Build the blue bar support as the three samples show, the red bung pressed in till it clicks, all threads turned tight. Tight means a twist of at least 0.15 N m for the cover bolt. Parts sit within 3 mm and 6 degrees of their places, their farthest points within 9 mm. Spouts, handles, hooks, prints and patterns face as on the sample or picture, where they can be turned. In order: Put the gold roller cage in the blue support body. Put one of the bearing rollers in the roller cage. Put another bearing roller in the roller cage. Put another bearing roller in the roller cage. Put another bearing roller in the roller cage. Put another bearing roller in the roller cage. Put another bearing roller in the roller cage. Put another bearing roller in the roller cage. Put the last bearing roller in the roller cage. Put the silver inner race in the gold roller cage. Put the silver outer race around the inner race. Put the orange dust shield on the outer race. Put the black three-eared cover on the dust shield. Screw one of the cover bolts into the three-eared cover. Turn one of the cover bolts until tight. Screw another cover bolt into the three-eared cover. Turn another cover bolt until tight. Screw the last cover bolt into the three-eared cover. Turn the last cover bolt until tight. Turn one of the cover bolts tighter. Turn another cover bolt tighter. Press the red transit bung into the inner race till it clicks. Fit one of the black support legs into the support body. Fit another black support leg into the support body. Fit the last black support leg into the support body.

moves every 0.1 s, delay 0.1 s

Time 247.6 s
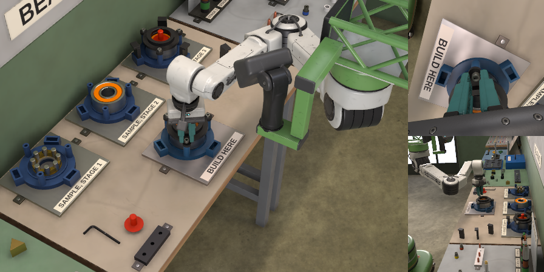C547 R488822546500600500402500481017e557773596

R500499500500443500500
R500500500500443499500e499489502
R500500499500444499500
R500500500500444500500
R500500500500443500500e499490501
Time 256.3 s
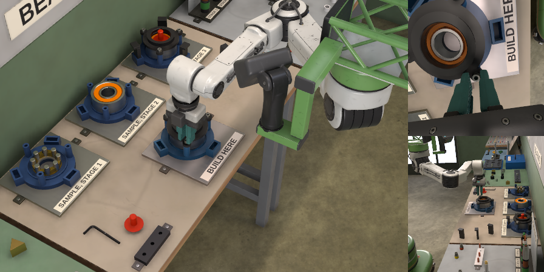C547 R488822546500600500589500455016e556761598

R500500500500444500500
R501500500500444500500e499491500
R501500500500444500500
R500499500500444500500
R500499500500443500500e499491500
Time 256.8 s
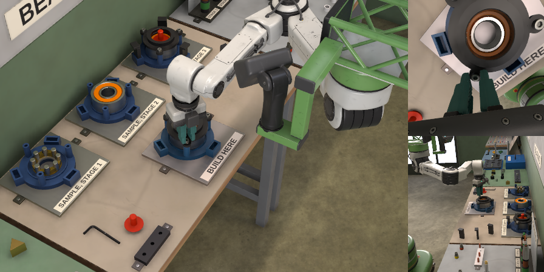C547 R488822546500600500590500544016e556757598

R500499500500443500500
R500500500500444500500
R500500500500444500500
R500500500500447500500e498493500
R500504499500466500500
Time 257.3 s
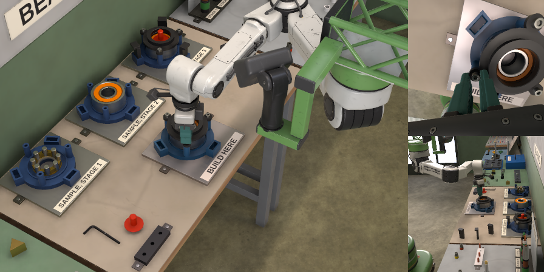C547 R488822546500600500498500600016e555754598

R500508499
R500507500
hold
hold
R500499500500500500491
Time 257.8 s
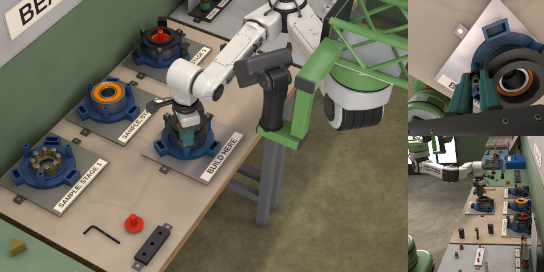C547 R488824546500600500468500595016e555754598

hold
R500500500
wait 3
R500500500500500500495
hold
hold
R500500500500523501500
R500500500500546501500
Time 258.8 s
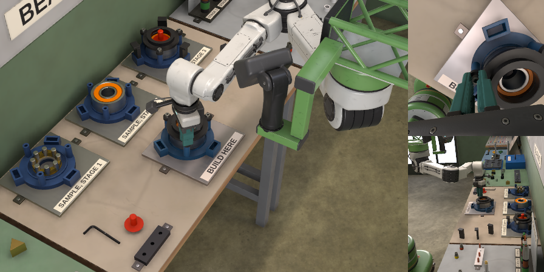C547 R488824546500600500468500595012e555754598

R500500500500555500500e501508500
R500500500500556500500
R500500500500557500500
R500500500500556500500e501507500
R500500500500556500500
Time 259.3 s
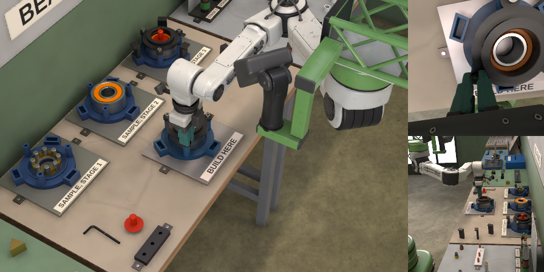C547 R488824546500600500558500581012e556759598

R500500500500556500500
R500500500500556500500e500509499
R500500500500557500500
R500500500500557500500
R500500500500556500500e501509499
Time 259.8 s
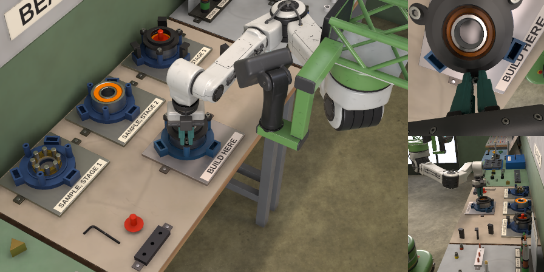C547 R488824546500600500600500492012e556763598

R500500500500556500500
R500500500500556500500
R500500500500556500500e501509499
R500500500500556501500
R500500500500557501500
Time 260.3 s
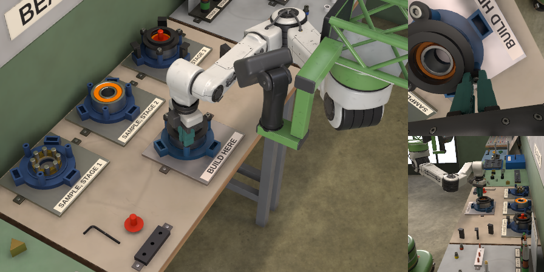C547 R488824546500600500545500411012e557768597

R500500500500557500500e501512498
R500500500500556500500
R500500500500556500500
R500500500500556500500e502501501
R500500500500556501500e500491502
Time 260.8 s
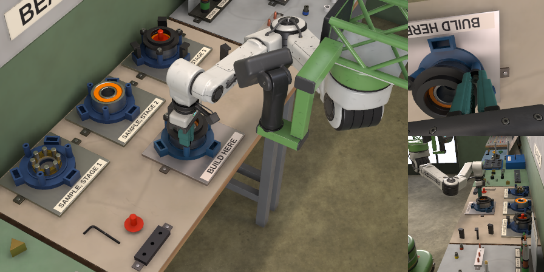C547 R488824546500600500446500416012e557775596

R500500500500557501500
R500500500500557500510e500508498
R500500500500556500505
R500500500500552501500e501511497
R500500500500533501500
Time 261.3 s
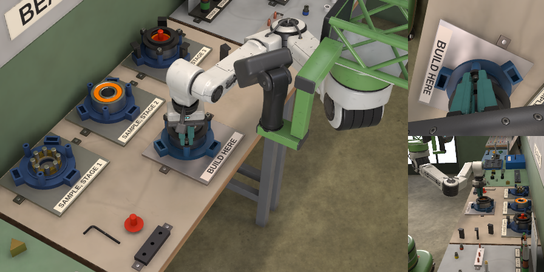C547 R488824546501600500400501503012e557776595

R500500500500513500500
hold
hold
R501500500
hold
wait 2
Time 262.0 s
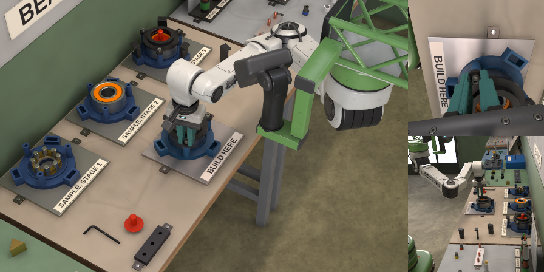C547 R488825546500600500406500533017e557778595

R500494499
R500490499500496500500
R500492500500477500500
R500497501500456500500e500488503
R500499500500446500500
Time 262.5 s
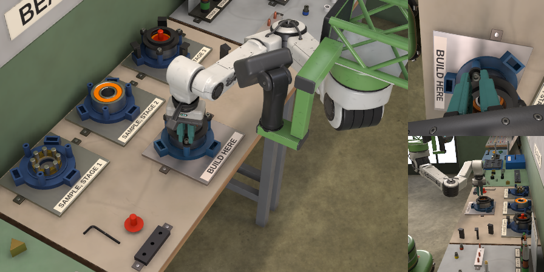C547 R488822546500600500401500511017e557776595

R500499500500444500500
R500500500500444500500e499489502
R501500500500444500500
R500499500500444500500
R500499500500443500500e500490502
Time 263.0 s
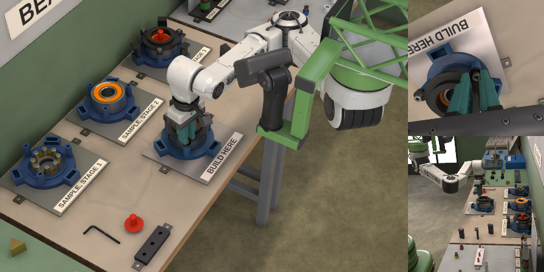C547 R488822546500600500439500421017e557770597

R500500499500443500500
R501500500500444500500
R500500500500444500500e499489501
R500499500501444500500
R500499500501444500500
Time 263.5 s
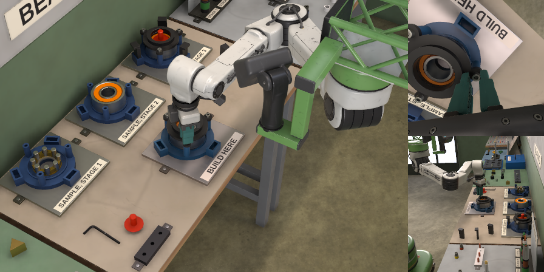C547 R488822546500600500537500407017e557766598

R500500500500443499500
R500500500500443499500e500490502
R500499500500444500500
R500499500500444500500
R500500500500444500500e500491501
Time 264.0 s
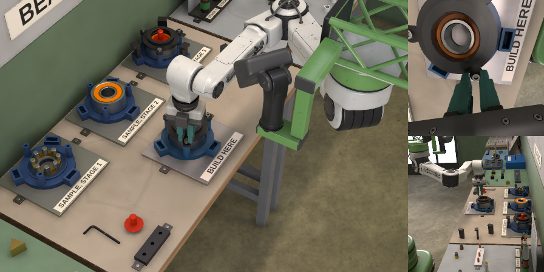C547 R488822546500600500599500484017e556761598

R500500500500444500500
R501500499500443500500
R500499500500443500500
R500499500500444500500e499491500
R500499500500444500500
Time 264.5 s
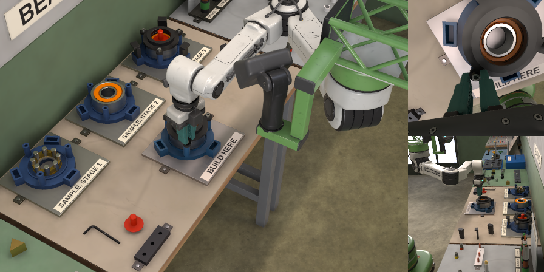C547 R488822546500600500564500577017e556757598

R500500500500444500500
R500500500500444500500e499493500
R500501500500447500500
R501505499500466500500
R501509500
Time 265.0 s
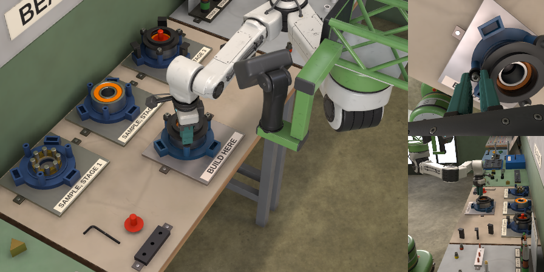C547 R488822546500600500472500596017e555753598

R500507500500498500500
hold
hold
R500500500500500500491
hold
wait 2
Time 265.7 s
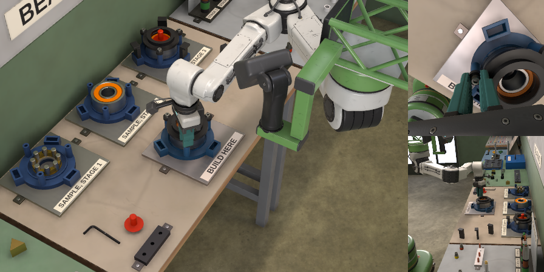C547 R488825546500600500468500595017e555755598

hold
hold
R500500500500500500495
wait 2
R500500500500523500500
R500500500500546500500
R500500500500556501500e502507500
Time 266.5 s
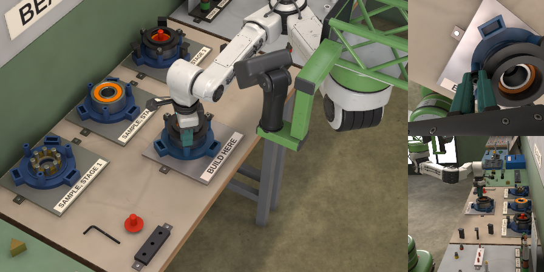C547 R488825546500600500489500599012e555756598

R500500500500556501500
R500500500500556500500
R500500500500557500500e501508500
R500500500500557500500
R500500500500556500500
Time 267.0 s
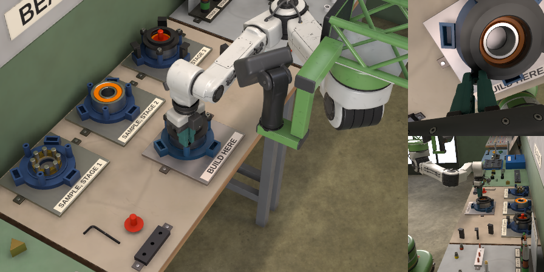C547 R488825546500600500580500560012e556760598

R500500500500556500500e502509500
R500500500500557501500
R500500500500557501500
R500500500500556500500e501510499
R500500500500556500500
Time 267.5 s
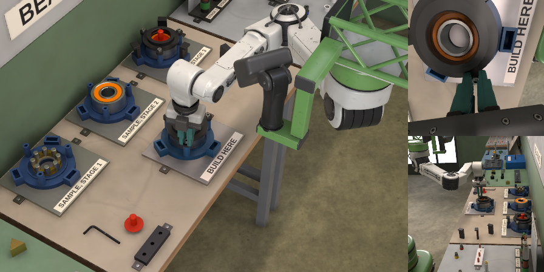C547 R488825546500600500593500462012e556766598

R500500500500556500500
R500500500500556500500e502511499
R500500500500556501500
R500500500500557501500e501510498
R500500500500557500500
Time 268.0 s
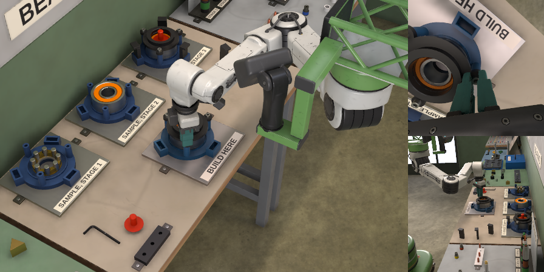C547 R488825546500600500515500401012e557771597

R500500500500556500500
R500500500500556500500e500500500
R500500500500556501500e501493502
R500500500500556501500e501498501
R500500500500557500500
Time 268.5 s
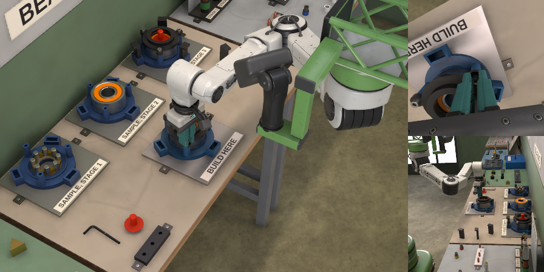C547 R488825546500600500423500436012e557773596

R500500500500557500500
R500500500500557501500e502513497
R500500500500553501500
R500500500500534500500
R500500500500513500500
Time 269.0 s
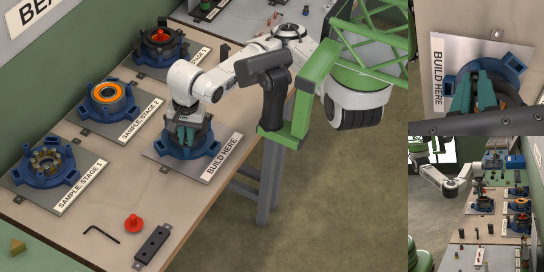C547 R488825546500600500404500528012e557779595

hold
hold
R500500500500500500510
R500500500500500500505
hold
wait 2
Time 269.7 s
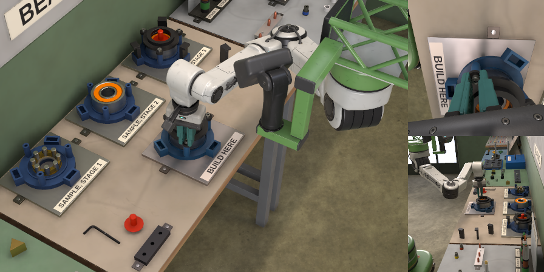C547 R488825546500600500405500532019e557780595

hold
hold
hold
R500494500e500491503
R500489499500497500500e499479506
R500491499500481500500e499474507
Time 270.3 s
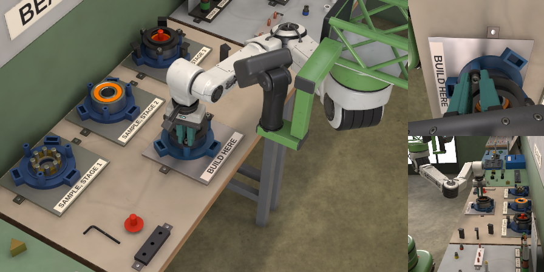C547 R488824546500600500405500532017e557779595

R501496500500463500500e500480505
R501499500500454500500e501488503
R500499500500453500500
R500500500500453500500
R500500500500453500500
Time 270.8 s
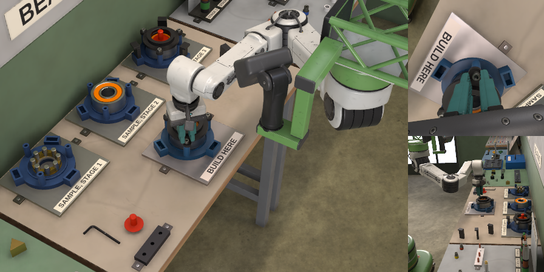C547 R488822546500600500407500463017e557769597

R500500500500452500500e500490502
R500499500500452499500
R500499500500453499500
R500501500500456500500
R500506500500472500500
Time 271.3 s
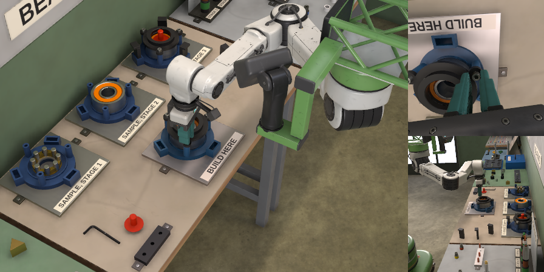C547 R488822546500600500468500405017e556765598

R501510500500489500500
R501508499
R500502500e500499500
Re499496500
R500500500500501500491
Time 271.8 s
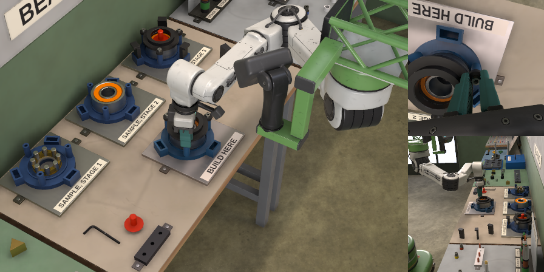C547 R488825546500600500485500401017e557766598

hold
hold
hold
hold
hold
R500500500500519500494
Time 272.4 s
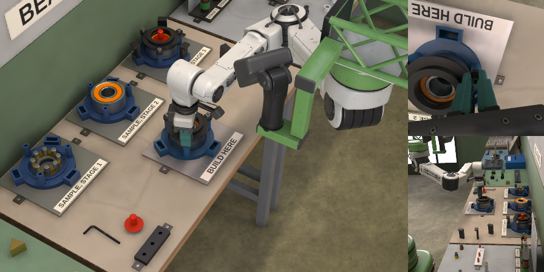C547 R488825546500600500484500401012e557766598

R500500500500535500500
R500500500500528500500
R500500500500512500500
hold
hold
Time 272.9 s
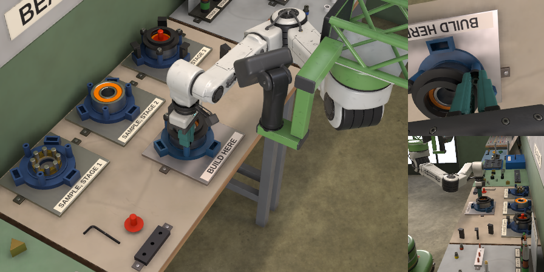C547 R488825546500600500452500412012e557769597

R500500500500500500510
R500500500500500500504
hold
hold
hold
hold
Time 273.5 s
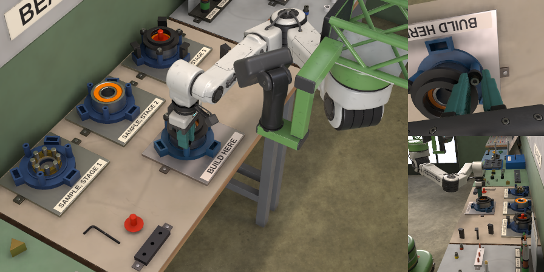C547 R487825546500600500451500413017e556769597

hold
hold
R500495500
R501489500500498500500
R501485500500487500500e499486502
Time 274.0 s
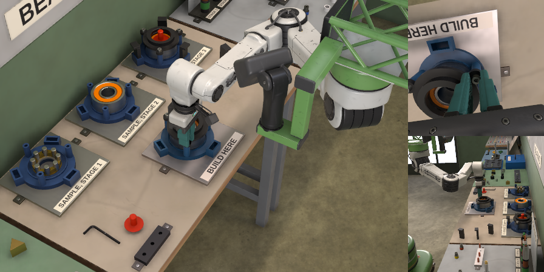C547 R488824546500600500452500412016e557768597

R501485501500473500503e499484502
R502486504500460500500e503485503
R504488507500452500500e508488504
R506490510500449500500e512488505
R507492512500448500500e513491504
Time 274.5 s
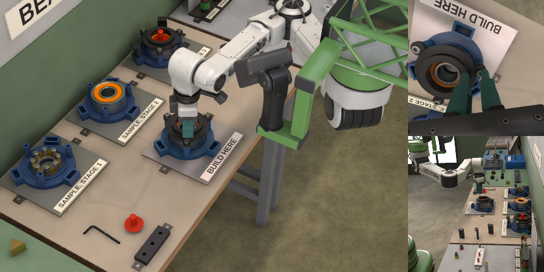C547 R489817548500600500513500401019e558761599

R508494513500448500500e514492504
R508496513500448500500e515494504
R508498513500448500500e514496503
R508498513501447500500e514496503
R508499513501447500500e514494503
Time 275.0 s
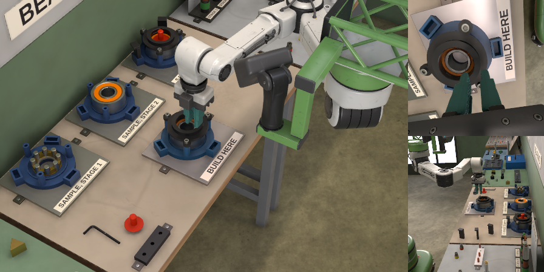C547 R493814555500600500588500453019e566757601

R508499514500448500500
R509500514500448499500
R508501513500448500500
R508502513500448500500e513498501
R508503513500448500500e513497501
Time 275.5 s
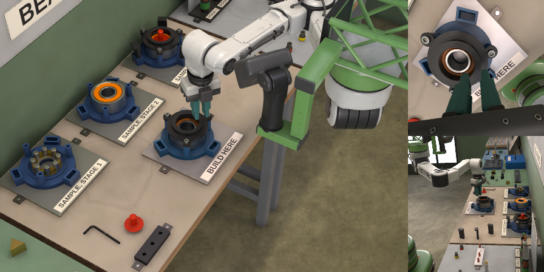C547 R497815562500600500589500545019e573756602

R508504513501447500500e513498501
R508506513500447500500e514501501
R507506512500448500500e513499501
R506508510500449500500e509500500
R504510507500455500500
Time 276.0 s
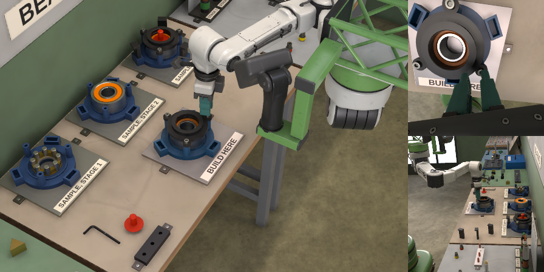C547 R501817568500600500524500597019e580755602

R502509504500464500500
R501506502500479500500
R501502500
hold
hold
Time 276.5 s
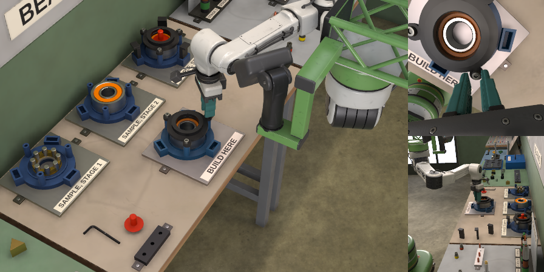C547 R502821570500600500471500596019e582757602

R500499500
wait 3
R500503500
R500507500
R500509500
R500508500
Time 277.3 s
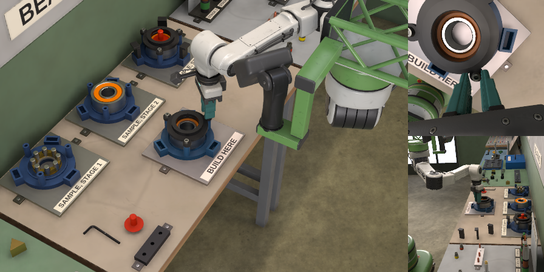C547 R502823570500600500472500596019e582758602

hold
hold
R500500500
R500500500500500500489
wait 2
R500500500
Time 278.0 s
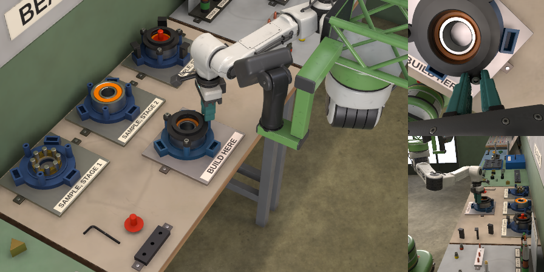C547 R502825570500600500472500596019e582759602

hold
hold
R500500500500500500495
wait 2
R500500500501523500500
R500500500500545500500e499506499
R500500500500555501500
